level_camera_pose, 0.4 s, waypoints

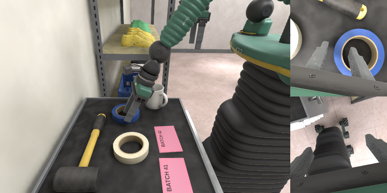R 240 173 818, 0 100 0, 1 0 100, 110. L -60 378 519, -42 91 -6, -16 0 99, 44. Base. Camera 419, 1 50 87, 100 -2 0
R560543454500600500501500600110 L485595380458591494484500599044 B500500500

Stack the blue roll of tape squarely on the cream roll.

L484599380458591494484500599044
